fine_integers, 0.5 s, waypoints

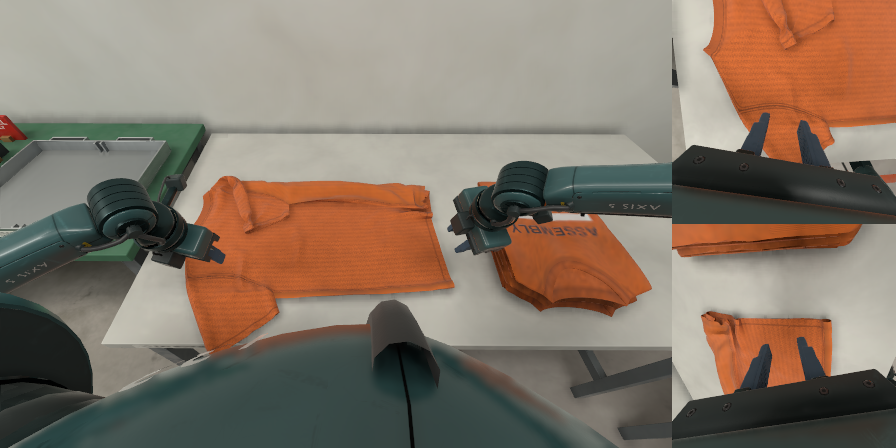R 494 -176 917, 31 6 -95, -89 -34 -31, 36. L 358 313 926, 31 -2 -95, -8 -100 0, 40. Base. Head 10 50. Camera 104 13 1379, 63 11 -77, 17 -98 0
49415,-17589,91681,-23791,16476,-3188,3631,35849,31292,92570,30866,-1163,4999,3964,0,0,0,1757,8727

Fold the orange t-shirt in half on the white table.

49473,-17590,91653,-23788,16482,-3182,3631,35904,31303,92549,30870,-1164,4993,3964,-7162,-1217,2,1758,8723
